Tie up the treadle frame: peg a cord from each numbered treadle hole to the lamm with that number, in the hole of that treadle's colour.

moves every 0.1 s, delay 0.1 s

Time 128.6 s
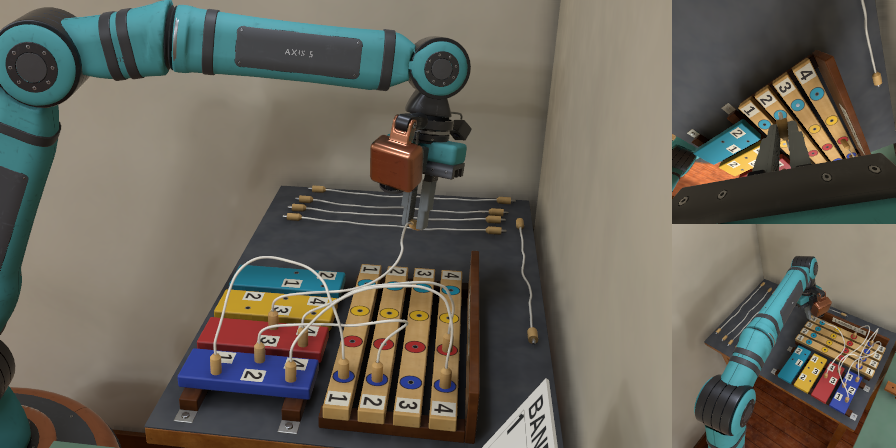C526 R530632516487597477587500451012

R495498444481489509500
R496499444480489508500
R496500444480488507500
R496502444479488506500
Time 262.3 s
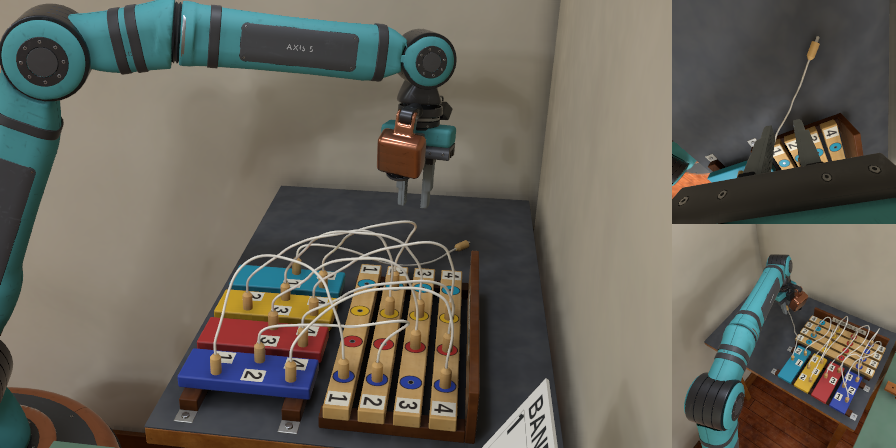C526 R536636548496600491592500461027

R530507513512518493500
R528510513511518493500
R526513512511517492500
R520517509509514493500
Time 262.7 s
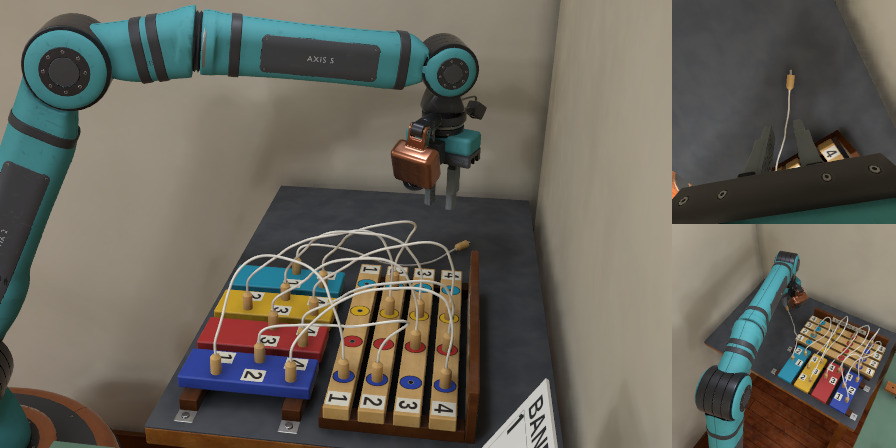C526 R546638551503600504583500444027

R512517506507511494500
R505512503
R501505502502503498500
hold
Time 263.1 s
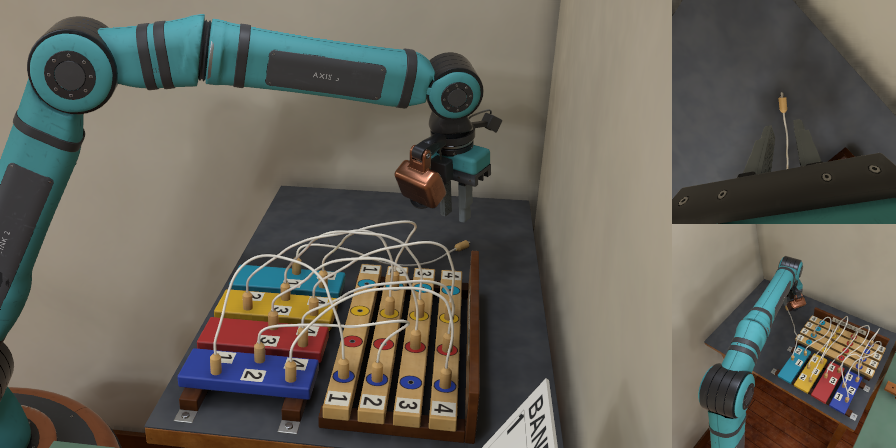C526 R552645554511599512574500432027

R499498500
hold
R499499500
R501506503500502500500
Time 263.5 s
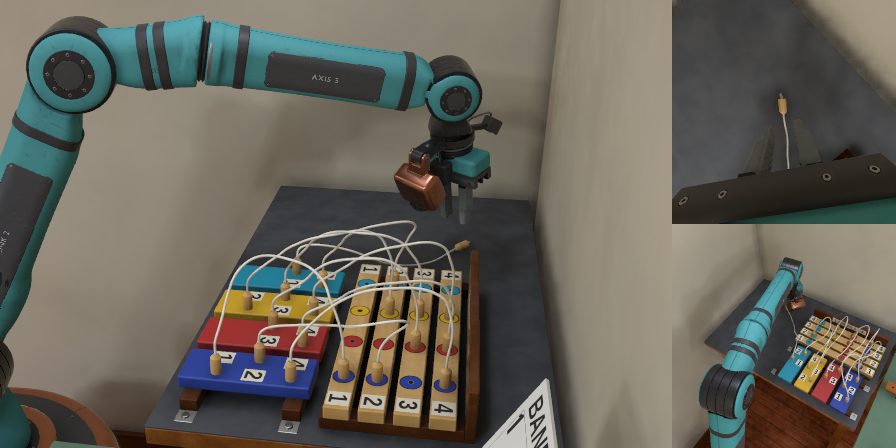C526 R552645554512598513573500432027

R504515506500505500500
R506524508499507500500
R507528509499508500500
R505527507500506500500
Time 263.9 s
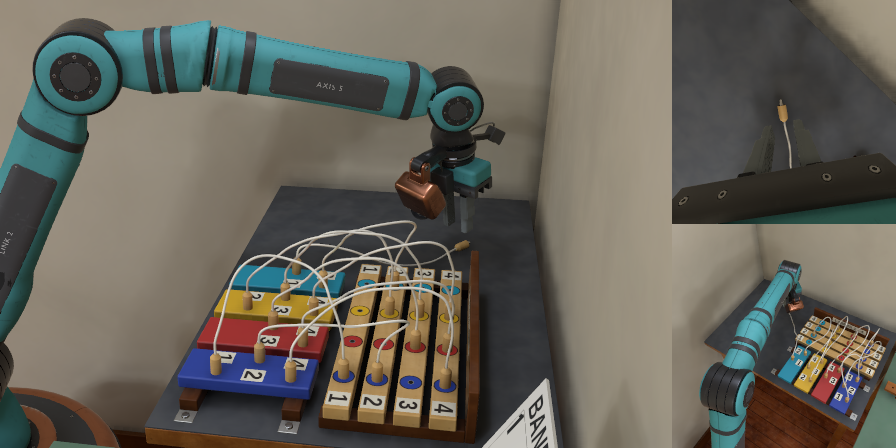C526 R554653556512599511568500427027

R503524505500504500500
R501517503500502499500
R500512501
R499506501
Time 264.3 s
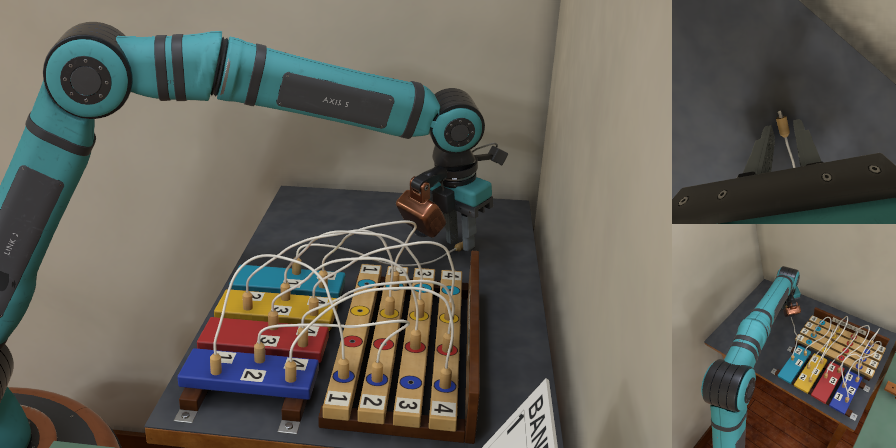C526 R555660558513599511565500424027

hold
hold
R499498500500500500473
hold
hold
